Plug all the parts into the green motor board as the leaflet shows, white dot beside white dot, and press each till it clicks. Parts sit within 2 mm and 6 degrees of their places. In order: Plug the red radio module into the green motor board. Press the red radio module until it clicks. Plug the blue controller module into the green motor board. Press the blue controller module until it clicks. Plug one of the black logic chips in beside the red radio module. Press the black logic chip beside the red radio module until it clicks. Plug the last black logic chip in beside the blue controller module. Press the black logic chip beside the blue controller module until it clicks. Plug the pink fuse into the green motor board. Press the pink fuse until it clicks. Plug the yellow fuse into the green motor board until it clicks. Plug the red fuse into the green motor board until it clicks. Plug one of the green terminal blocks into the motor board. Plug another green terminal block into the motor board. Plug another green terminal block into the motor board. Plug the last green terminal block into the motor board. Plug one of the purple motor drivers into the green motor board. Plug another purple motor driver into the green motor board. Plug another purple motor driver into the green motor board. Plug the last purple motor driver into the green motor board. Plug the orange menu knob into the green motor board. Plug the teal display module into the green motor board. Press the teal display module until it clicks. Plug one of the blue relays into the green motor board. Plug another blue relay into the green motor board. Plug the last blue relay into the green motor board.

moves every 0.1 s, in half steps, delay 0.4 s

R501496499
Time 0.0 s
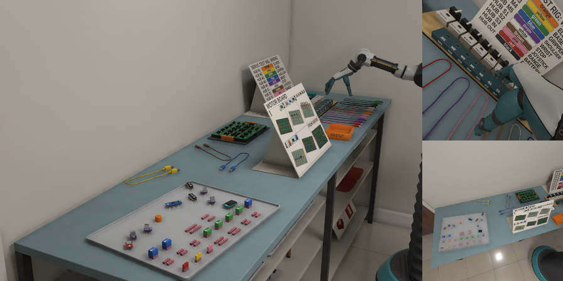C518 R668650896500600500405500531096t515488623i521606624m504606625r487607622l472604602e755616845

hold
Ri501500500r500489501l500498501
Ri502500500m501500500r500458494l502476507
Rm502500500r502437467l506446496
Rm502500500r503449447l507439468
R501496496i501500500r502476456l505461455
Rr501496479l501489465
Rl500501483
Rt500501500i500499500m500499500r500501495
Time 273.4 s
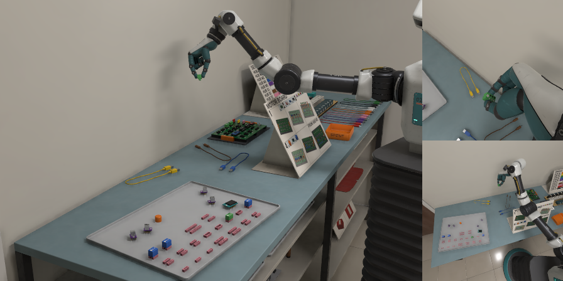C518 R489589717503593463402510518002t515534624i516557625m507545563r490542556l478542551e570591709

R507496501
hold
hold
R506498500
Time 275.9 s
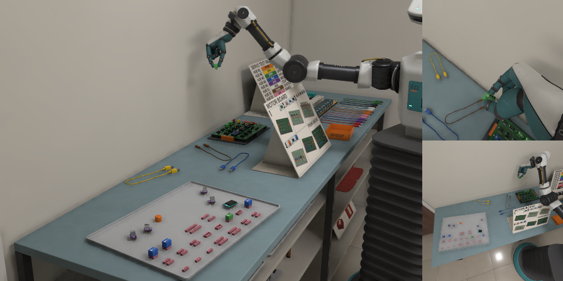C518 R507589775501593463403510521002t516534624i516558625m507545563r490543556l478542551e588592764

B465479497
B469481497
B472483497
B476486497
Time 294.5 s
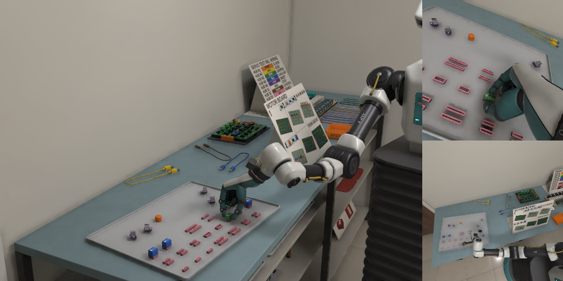C518 R511673600480594472419500559009t515529624i515564626m506543574r490540566l478539559e605648643

Rt501511497i502489496m500500497r500500497l501500497
Rt501514496i502487495
Rt501513496m500500497r500500497
R503494500t501513496i502487495m500500497r500500497l500500498
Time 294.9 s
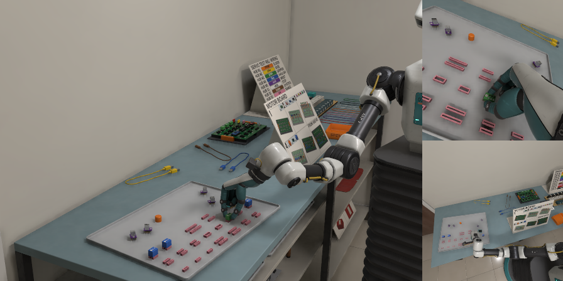C518 R511673600480594472419500559004t515532624i516559626m506543574r490540566l478539559e605648643

R503490500m500500497l501500498
R503484500m500500497r500500497l501501498
R503476500m500500497r500500497l500501498
R501462501
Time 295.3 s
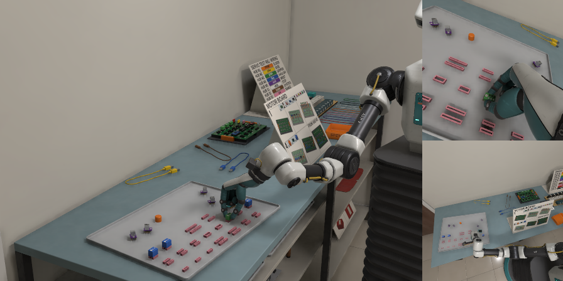C518 R511673600480594472419500559002t515534624i516558625m506544570r490540562l479540556e605648643

R502446504m500500497r500501497l500500498
R496426513501498499500
R488406525504496496500m500500497l500501498
R475396539507492493500
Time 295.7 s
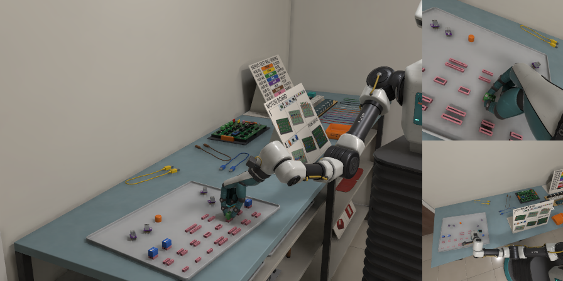C518 R511670600480594472419500559002t515534624i516558625m506544567r490540559l479541553e605648643

R466398555509490490500m500501498r499501499
R457408571509488487500
R450414582508488485500
R449422586505488486500r500502499
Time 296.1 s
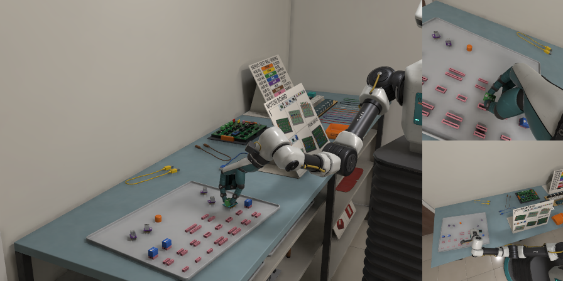C518 R508654604483595474418501557002t515534624i516558625m506544564r490541557l478541551e599642642

R451424590502488489500
R454426593499486489500
R458428597498486490500
R462428598494488492500
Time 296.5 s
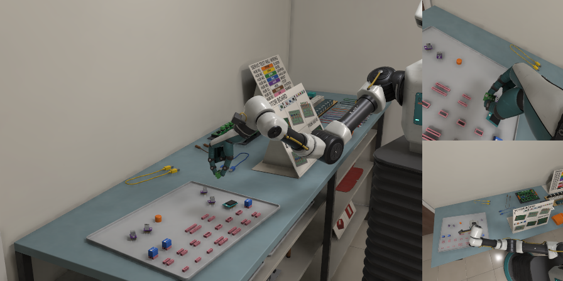C518 R501640617492597477415505552002t515534624i516558625m506545563r490542556l478542551e586631648

R464428599491488495500
R469426599490490496500
R475424602489488498500
R481422601487490499500
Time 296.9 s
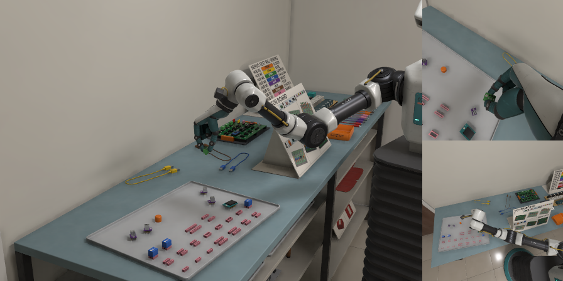C518 R492627635502597477411512544002t515534624i516558625m506545563r490543555l478542551e576620659

R485422603485488502500
R491422602483490504500
R498422603481490507500
R503420600479490508500
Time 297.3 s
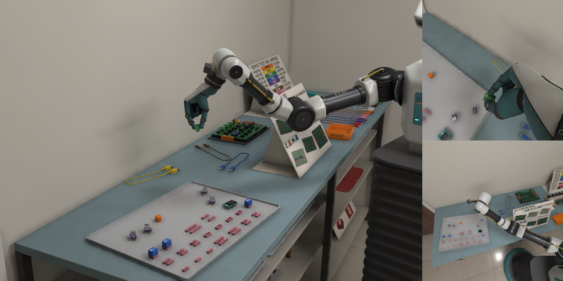C518 R486614653506595470408517536002t515534624i516558625m506545563r490543555l478542551e570609672

R508420599478488510500
R512426591481490509500
R514438577482492511500
R513456555489494509500
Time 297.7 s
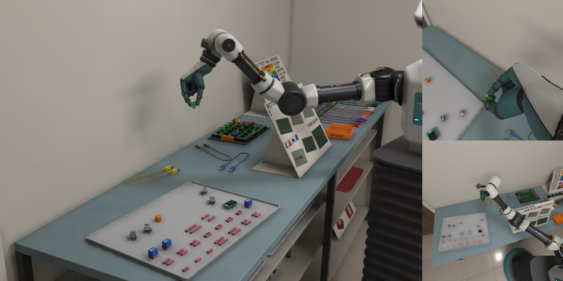C518 R483598675506591458405518526002t515534624i516558625m506545563r490543555l478542551e567600686

R510474528
R506490505499500501500t503513496
R504496498
hold
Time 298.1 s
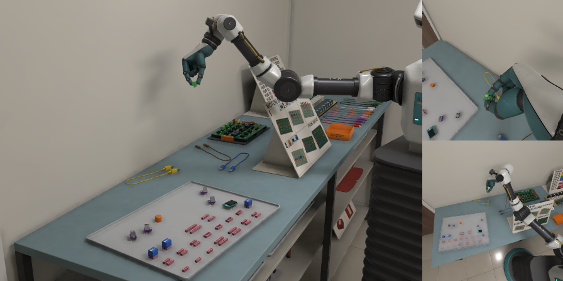C518 R485587689504586449403516519002t515534624i516558625m506545563r490543555l478542551e567594698

hold
hold
hold
R508496500
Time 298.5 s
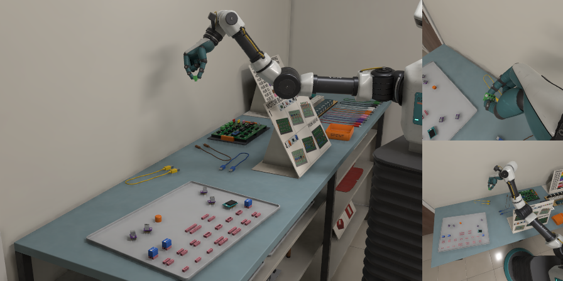C518 R485585690503585448403515518002t516534624i516558625m506545563r490543555l478542551e567593699

hold
hold
hold
hold
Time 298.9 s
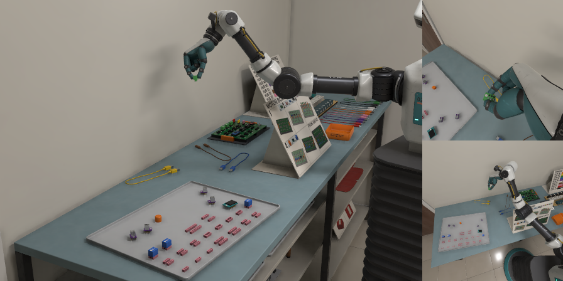C518 R485585691503585448403514519002t516534624i516558625m506545563r490543555l478542551e567594699

B497498499
B493495496
B487491493
B482488490
R506498505 B477485488
B473482486
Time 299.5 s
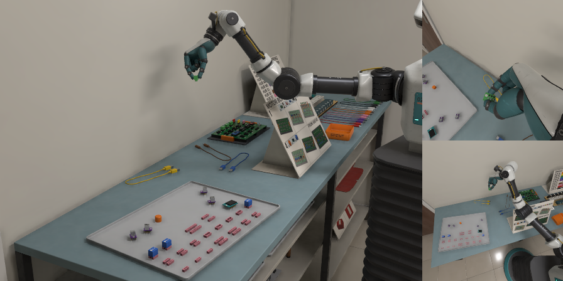C518 R486585692503586448403515519002t516534624i516558625m506545563r490543555l478542551e568594701

B468479483
R504496498 B465477481
B462475480
B460473479
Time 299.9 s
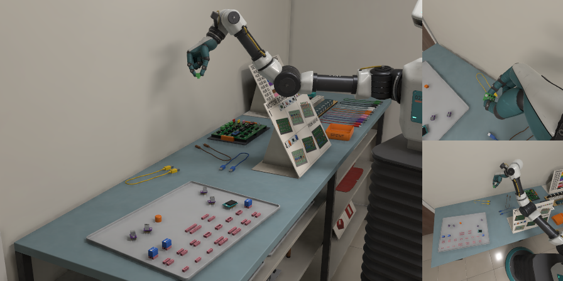C518 R489585708501585448403515522002t516534624i516558625m506545563r490543555l478542551e572594716

B458472478
B458472477
Rt501514496 B458473478
B458473478
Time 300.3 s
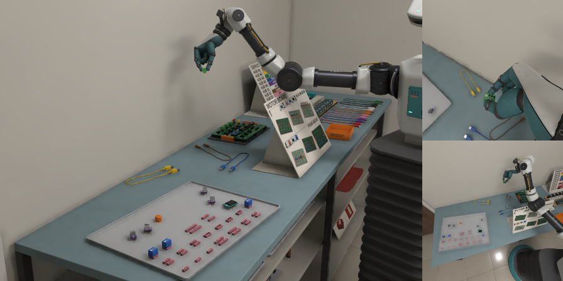C518 R495585736498585448405515527002t516534624i516558625m506545563r490543555l478542551e579594741

B459473479
B461474479
B464476481
B467479482
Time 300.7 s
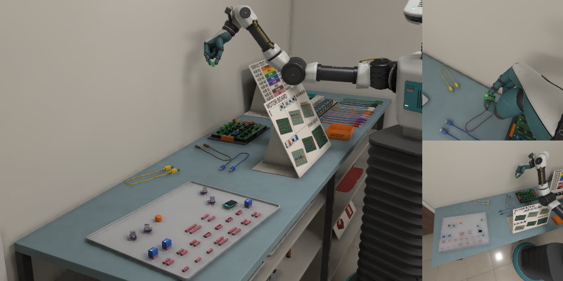C518 R505586769495585448407515533002t516534624i516558625m506545563r490543555l478542551e588594768

B471481485
B476484487
B481487490
B486491492
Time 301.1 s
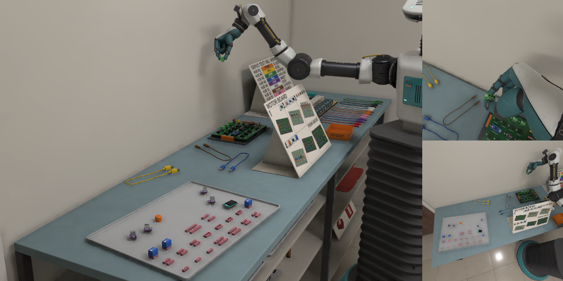C518 R515585798492585448409515538002t515534624i516558625m506545563r490543555l478542551e598594791

B492494495
hold
hold
hold
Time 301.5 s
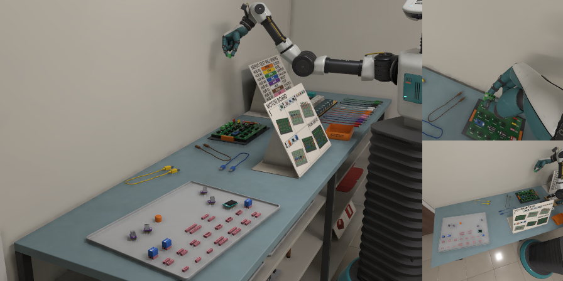C518 R523585815490585449410514542002t515534624i516558625m506545563r490543555l478542551e605594804

hold
hold
R506500503
R506524508503500500500
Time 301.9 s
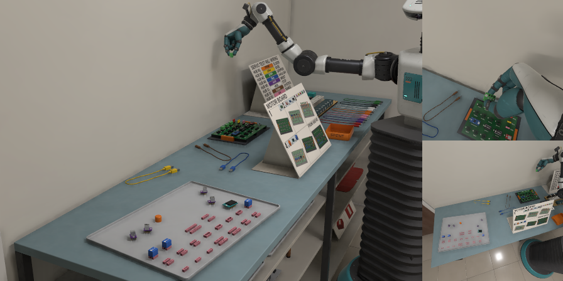C518 R523585817490585449410515542002t515534624i516558625m506545563r490543555l478542551e605594805

R508552512507498498500
R509580511513498498500
R507594501515498498500
R498602482518502498500
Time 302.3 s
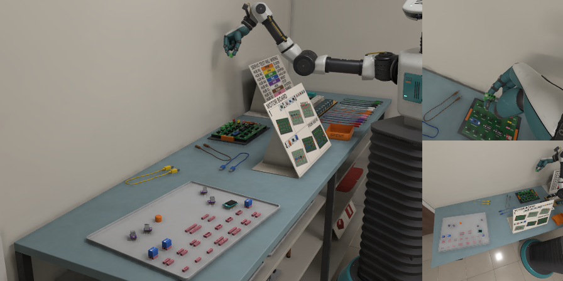C518 R523586818490585449410514542002t515534624i516558625m506545563r490543555l478542551e606595806

R486602465518504501500
R472606456517506505500
R465608458512506508500
R463610466507506507500
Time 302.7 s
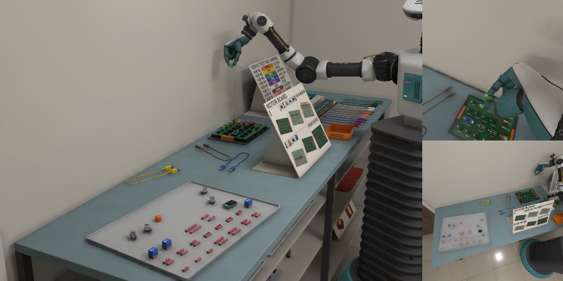C518 R524602819492590457410512543002t515534624i516558625m506545563r490543555l478542551e613608818

R465608473505506507500
R469612477505504507500
R475614480502502507500
R482612487502502504500
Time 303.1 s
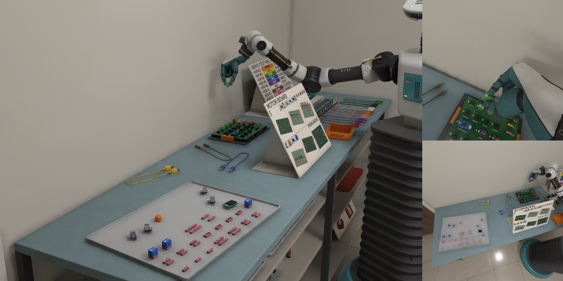C518 R517625812487593466412505547002t515534624i516558625m506545563r490543555l478542551e616619817

R488604489
R495586493
R500566497
R503538500500500503500
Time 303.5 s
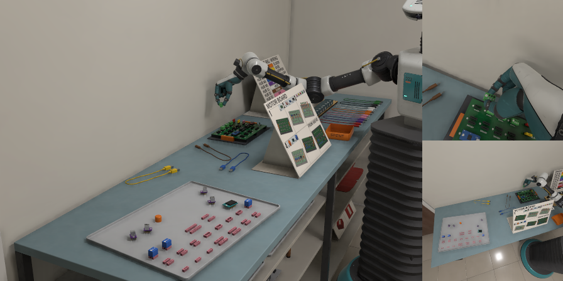C518 R512645808484593468413501549002t515534624i516558625m506545563r490543555l478542551e618630812

hold
R504500498
hold
hold
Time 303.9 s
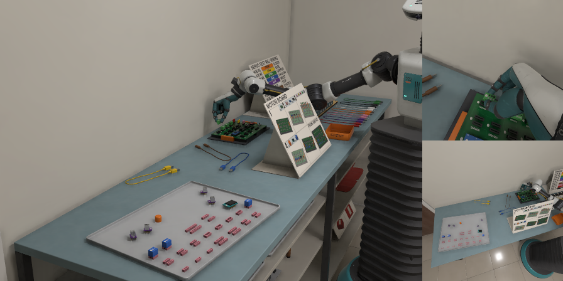C518 R510661808483593469413501549002t515534624i516558625m506545563r490543555l478542551e620635809

hold
hold
R501494499
hold
R501494499
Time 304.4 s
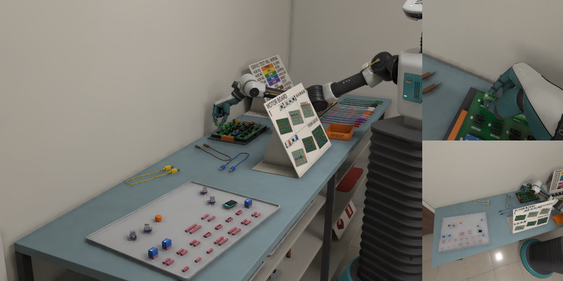C518 R510663807482593469413500549002t515534624i516558625m506545563r490543555l478542551e620635810

hold
hold
R503504500501502499500
R504512498
R503516497
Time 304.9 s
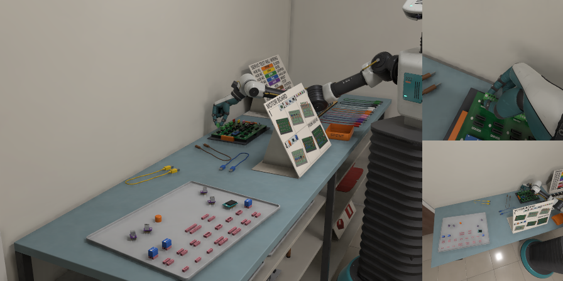C518 R510662807482593469413500549002t515534624i516558625m506545563r490543555l478542551e620635809

R504514498499502499500
R503510500
R503506500
R504502498
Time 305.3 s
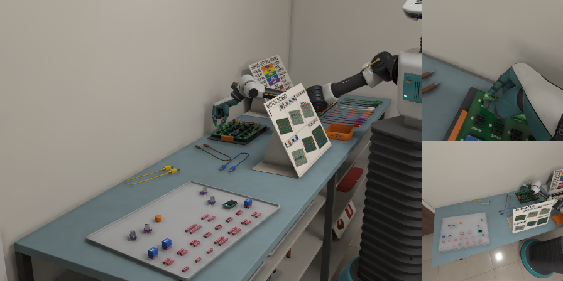C518 R510665807483594469413501550002t515534624i516558625m506545563r490543555l478542551e620636808

R504502498
R504502498
R503502500
hold
